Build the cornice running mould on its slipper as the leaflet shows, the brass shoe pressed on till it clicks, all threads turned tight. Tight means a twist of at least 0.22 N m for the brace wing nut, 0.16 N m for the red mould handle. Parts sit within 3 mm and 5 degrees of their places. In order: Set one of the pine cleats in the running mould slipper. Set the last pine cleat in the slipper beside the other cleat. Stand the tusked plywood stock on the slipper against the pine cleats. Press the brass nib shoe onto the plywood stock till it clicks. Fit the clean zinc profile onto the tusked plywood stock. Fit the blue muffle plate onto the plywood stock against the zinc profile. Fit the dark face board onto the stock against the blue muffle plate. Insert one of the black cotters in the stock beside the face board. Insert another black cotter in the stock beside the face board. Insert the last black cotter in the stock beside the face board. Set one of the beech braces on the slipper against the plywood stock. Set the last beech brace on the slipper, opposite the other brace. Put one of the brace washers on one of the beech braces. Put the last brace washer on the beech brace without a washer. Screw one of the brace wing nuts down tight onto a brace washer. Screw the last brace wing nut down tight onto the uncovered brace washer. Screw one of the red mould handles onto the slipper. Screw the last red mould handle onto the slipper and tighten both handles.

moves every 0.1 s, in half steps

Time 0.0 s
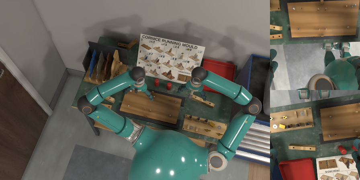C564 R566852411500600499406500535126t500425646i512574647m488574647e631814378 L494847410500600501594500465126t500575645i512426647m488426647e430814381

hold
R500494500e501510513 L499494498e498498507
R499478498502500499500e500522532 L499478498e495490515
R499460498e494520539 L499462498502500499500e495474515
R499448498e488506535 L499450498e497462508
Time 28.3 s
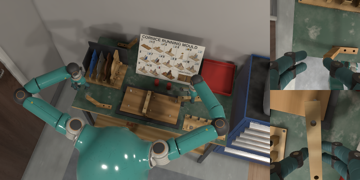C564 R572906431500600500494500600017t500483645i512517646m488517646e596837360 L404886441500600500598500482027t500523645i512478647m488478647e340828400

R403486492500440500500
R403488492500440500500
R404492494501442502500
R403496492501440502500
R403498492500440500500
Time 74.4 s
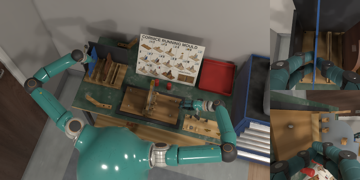C564 R557895412418552522450415514000t500495644i512503646m488503646e602840327 L411888492510590543596501473000t500507645i512493647m488493646e351830416

L500500500
hold
L502496499
L512478491
L526456484
L539434474
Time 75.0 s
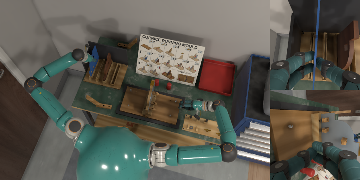C564 R557895412418552522450415514000t500495644i512503646m488503646e602840327 L415882490510590543596501474000t500507645i512493647m488493646e352829416

L552420467501500502500
L555414466
L557416465501500502500e532466516
L557420463501500502500
L562426461501500502500
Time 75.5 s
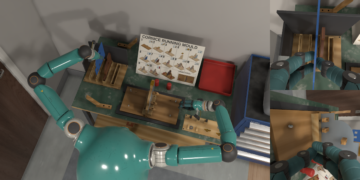C564 R557895412418552522450415514000t500495644i512503646m488503646e602840327 L430859480509589544596503474000t500507645i512493647m488493646e359821419

L574448452499500503500
L585470448500500504500
L588482445501500504500e564470527
L590482444e569466523
L590480444501500502500e577466522
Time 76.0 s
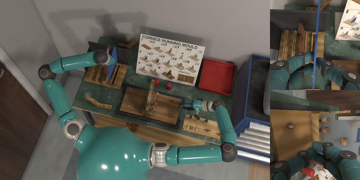C564 R557894412418552522450415514000t500495644i512503646m488503646e602840327 L454851466507589545596505474000t500507645i512493647m488493646e374813426

L590480444501500504500
L591482446
L590482444501498502500
L590480444501498502500
L590480444501500502500e596468493
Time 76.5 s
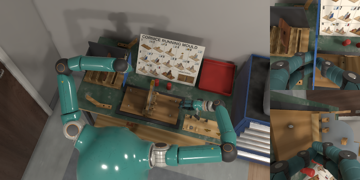C564 R557895412418552522450415514000t500495644i512503646m488503646e602840327 L478846450504589546597508475000t500507645i512493647m488493646e399805430

L590480444501500502500e595468485
L592480443501500502500e599472479
L591480446501500502500
L589478447501500504500
L590478444
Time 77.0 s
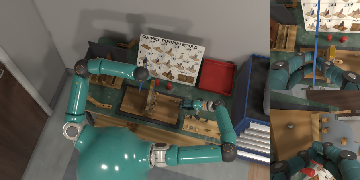C564 R557895412418552522450415514000t500495644i512503646m488503646e602840327 L502841435501589546596511476000t500507645i512493647m488493646e426798423

L592482443503502501500
L592490443503502501500
L589504447501500502500
L575530454501500502500
L556556468
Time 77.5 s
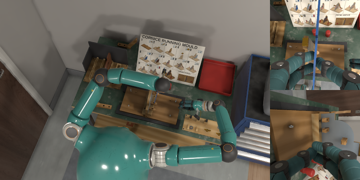C564 R557895412418552522450415514000t500495644i512503646m488503646e602840327 L525843421500588547596514475000t500507645i512493647m488493646e450799411

L534582483502500499500
L514600492
L506608498
L506606498e515538518
L506604498
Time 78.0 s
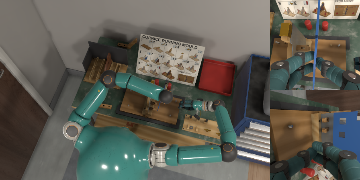C564 R557894412418552522450415514000t500495644i512503646m488503646e602840327 L529870419500588548596513476000t500507645i512493647m488493646e457809414

L506594498
L504578499
L502554499
L501528497500500500500
hold
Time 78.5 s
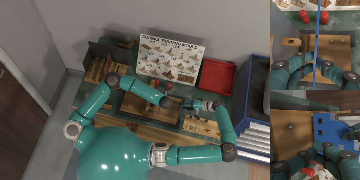C564 R557895412418552522450415514000t500495644i512503646m488503646e602840327 L530886419500588547596513475000t500507645i512493647m488493646e461817416

hold
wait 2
L493500503500498504500
L487500505500496506500
L485500506502498506500
L487500505501498504500
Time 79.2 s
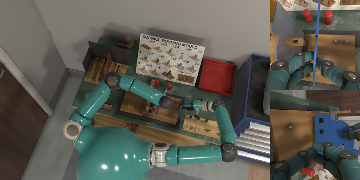C564 R557895412418552522450415514000t500495644i512503646m488503646e602840327 L527886419496588548596517477000t500507645i512493647m488493646e460817416

L488500502
L490500502501500502500
L488500502
L486500503
L482500505
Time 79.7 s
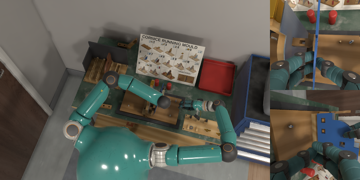C564 R557895412418552522450415514000t500495644i512503646m488503646e602840327 L524886420495587548596518477000t500507645i512493647m488493646e458816417

L481498505
L479500506
L481500505
L484500504
L488500502
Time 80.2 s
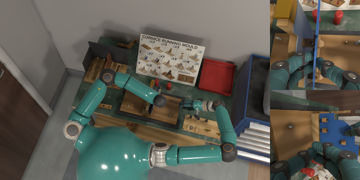C564 R557895412418552522450415514000t500495644i512503646m488503646e602840327 L519886422495587548596518477000t500507645i512493647m488493646e454815420

hold
hold
hold
Lt500489494i500510495m500509496
Lt500501500i500501500m500501500
Lt500501500i500499500m500499500
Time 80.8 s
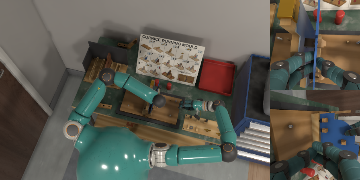C564 R557895412418552522450415514000t500495644i512503646m488503646e602840327 L518886422495587548596518477000t500509645i512493647m488493646e454815421

Lt500502500i500497500m500497500
Lt500503500i500496500m500496500
Lt500504500i500494500m500494500
Lt500504500i500494499m500493500
Li500496500m500494501
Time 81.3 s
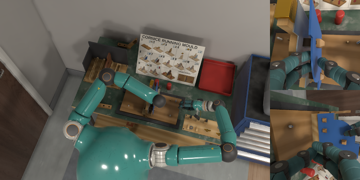C564 R557895412418552522450415514000t500495644i512503646m488503646e602840327 L518886422495587548596518477009t500513645i512487647m488488646e454815421

Li500499500m500495501
Lt500501500m500496501
Lm500496501
L498500501
hold
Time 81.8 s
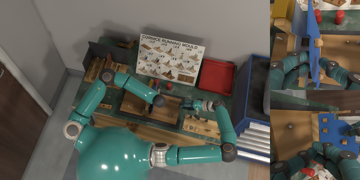C564 R557895412418552522450415514000t500495644i512503646m488503646e602840327 L518886422495587548596518477013t500515645i512486647m488484646e454815421

hold
Lm500498501
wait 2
R481494505 L502486493t500507500i500493500m500491501
R457490512 L499468487m500490500
R436488518 L492448495m500493500
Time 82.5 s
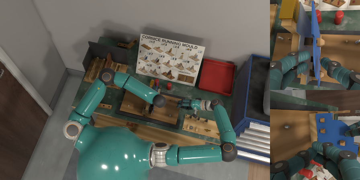C564 R553894413418552522450415514000t500495644i512503646m488503646e602841328 L518883420495587548596518477022t500520645i512482647m488479647e453813420

R423488523 L478434510497500499500m500498500
R417494523e500514528 L459436537495500498500m500502500
R417504523e502518533 L441446559495500498500m500503500
R421512522500502500500e499524541 L431466572494500496500
R429518521 L428486575492500497500e407498536
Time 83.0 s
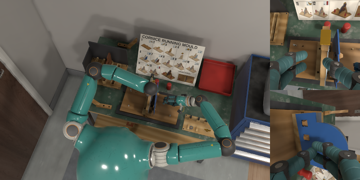C564 R531893419418552522450415514000t500495644i512503646m488503646e602846337 L506868432497589545596515477026t500522645i512479647m488478647e436807426

R444518515 L427506577493500498500
R457514512 L425514578493500498500
R468506510 L423518579492500497500
R471500509 L425518578494500496500
R472498506 L425518578494500496500
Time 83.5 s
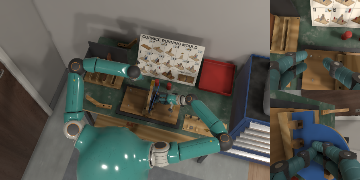C564 R519896423418552522450415514000t500495644i512503646m488503646e602850344 L486871453500592539596510476026t500522645i512479647m488479647e411813434

R474498506 L424518581493500498500e419522507
R479498506 L424518581492500497500e423520502
R485498506 L427516577494500496500
R490500502 L423518579494500496500
R494500500 L423516579494500496500
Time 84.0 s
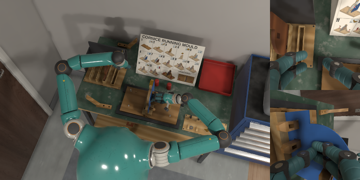C564 R514896424418552522450415515000t500495644i512503646m488503646e601851347 L466876474503595532597506475026t500522645i512479647m488479647e391819435

R498500501 L423518579495500498500
R506500498t500502500 L427516577495500498500
R527500492 L429516577494500496500
R551500487 L433516571494500496500
R576498479 L446514555
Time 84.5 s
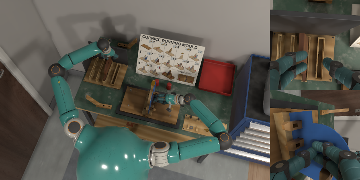C564 R520896422418552522450415515000t500495645i512503646m488503646e602850343 L446881495506596526597501475026t500522645i512479647m488479647e382826435

R593498475e506468448 L462510540497500499500e494506500
R601498472 L480504521
R597498473i500499500 L494500507
R594498472
R587498475t500501500
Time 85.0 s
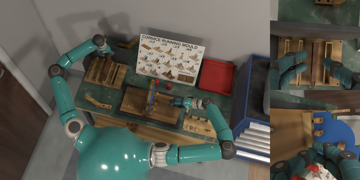C564 R545895415418552523450415514000t500495645i512503647m488503646e602843330 L440882500506597525597501474026t500522645i512479647m488479647e381827435

R570498482
R551498487m500499500
R527500492
hold
Ri500499499
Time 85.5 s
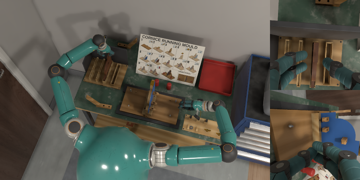C564 R557895412418552523450415514000t500495645i512503647m488504647e602840327 L440882500506597525597501475026t500522645i512479647m488479647e381827435

hold
hold
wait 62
L504514505502502499500t500499500i500502500m500502500
L506528510t500495499i500505499m500505499
L504538511t500498499i500502499m500503499
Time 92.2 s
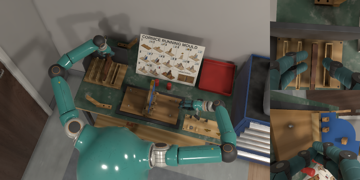C564 R557895412418552523450415514000t500495645i512504646m488504647e602840327 L441885501506596526596501474023t500521645i512480647m488480647e382829436

L502536512t500494498i500505498m500505498
L501530508t500501500i500499500m500499500
L502520506t500502501
L501512504i500498501
hold
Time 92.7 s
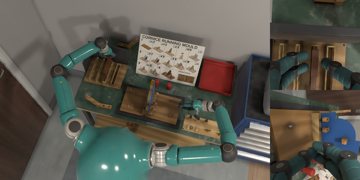C564 R557895412418552523450415514000t500495645i512504646m488504647e602840327 L441892503506596526596501474021t500520645i512482646m488481646e383832437

hold
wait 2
Lt500496500i500504500m500504500
hold
Lt500496500i500504500m500504500
Lt500496500i500504500m500504500
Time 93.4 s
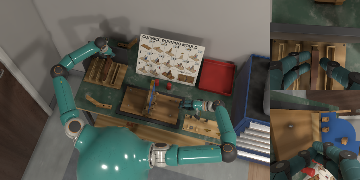C564 R557895412418552523450415514000t500495645i512504646m488504647e602840327 L441892503506596526596501474014t500516645i512485646m488485646e383832437

Lt500496500i500504500m500504500
Lt500496500i500504500m500504500
Lt500496500i500504500m500504500
Lt500499500i500501500m500501500
Lt500491496i500506497m500506497
Lt500483491i500513494m500513494
Lt500477487i500518491m500518491
Li500517492m500517492
Li500517492m500517492
hold
Lt500479489
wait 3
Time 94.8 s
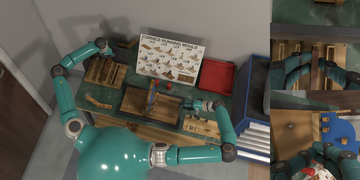C564 R557895412418552523450415514000t500495645i512504646m488504647e602840327 L441892504506596526596501474005t500511644i512489646m488489646e383832437

L500490500
L500480500
L500466500
L500460500
L500464500
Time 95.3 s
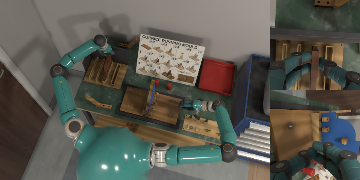C564 R557895412418552523450415514000t500495645i512504646m488504647e602840327 L441885504506596526596501474005t500511644i512489646m488489646e383830437

L500476500
hold
L502496499
hold
hold
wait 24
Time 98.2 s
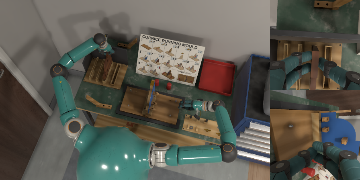C564 R557895412418552523450415514000t500495645i512504646m488504647e602840327 L442883503506596526596501474005t500511644i512489646m488489646e383829436

L513484489
L531466475
L555454460498500501500
L570452447e537468501
L579448444e542460497
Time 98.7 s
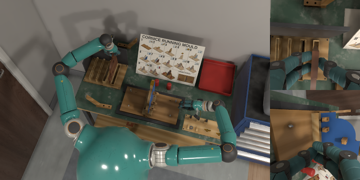C564 R557895412418552523450415514000t500495645i512504646m488504647e602840327 L454873494506597525597501474005t500511644i512489646m488489646e388824436

L579448444e547466499
L578448442498500501500e551468498
L578448442e555472498
L578446442e558470495
L578446442498500501500e563468491
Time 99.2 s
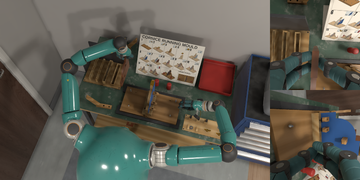C564 R557895412418552523450415514000t500495645i512504646m488504647e602840327 L476859478506597525597501474005t500511644i512489646m488489646e402815435

L577448445e568470489
L579450444e571470483
L577448445
L578446442498498501500
L579446444
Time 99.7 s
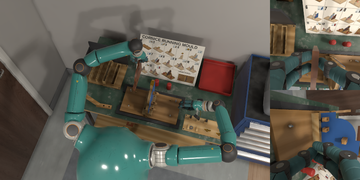C564 R557895412418552523450415514000t500495645i512504646m488504647e602840327 L497845463505597524597501475005t500511644i512489646m488489646e421807430

L579448444
L579450444
L578452442m500518491
L578464442
L574484448
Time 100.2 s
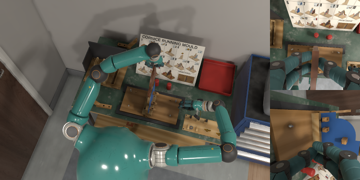C564 R557895412418552523450415514000t500495645i512504646m488504647e602840327 L518833447505597523597501475005t500511644i512489646m488489646e445802418

L563530457
L549572466500500500500
L536598476
L529602480
L521604483
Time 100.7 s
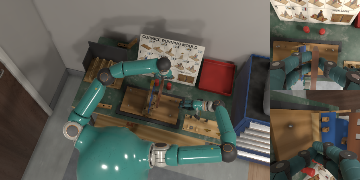C564 R557895412418552523450415514000t500495645i512504646m488504647e602840327 L530855439505597524597501475005t500511644i512489646m488489646e453809417

L518604487
L515602490498500501500e508538516
L512594491e511536513
L506576493e504528511
L501556497e502522510
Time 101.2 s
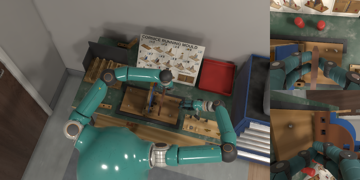C564 R557895412418552523450415515000t500495645i512504646m488504647e602840327 L533879437504597523597502475005t500511644i512489646m488489646e455819422

L500526500e502512506
L500508500
hold
L500500500
hold
hold
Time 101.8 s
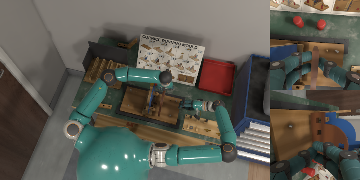C564 R557895412418552523450415514000t500495645i512504646m488504647e602840327 L533881437505597523597501475005t500511644i512489646m488489646e455821422

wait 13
L500500500500498500500
hold
hold
hold
hold
hold
hold
hold
hold
hold
hold
L491498504
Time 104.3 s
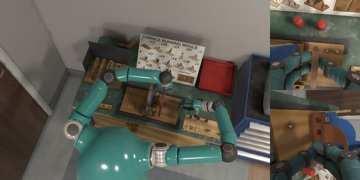C564 R557895412418552523450415514000t500495645i512504646m488504647e602840327 L533881437505597523597501475005t500511644i512489646m488489646e455821422

L483498506
L481498507501500502500
L483500506
L487500505500504506500
L487500505502506510500
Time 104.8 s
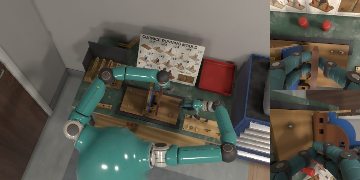C564 R557895412418552523450415514000t500495645i512504646m488504647e602840327 L529881438503597524597504474005t500511644i512489646m488489646e452820424

L490500502503508514500
L494498500504510516500
L497500499502508512500
hold
hold
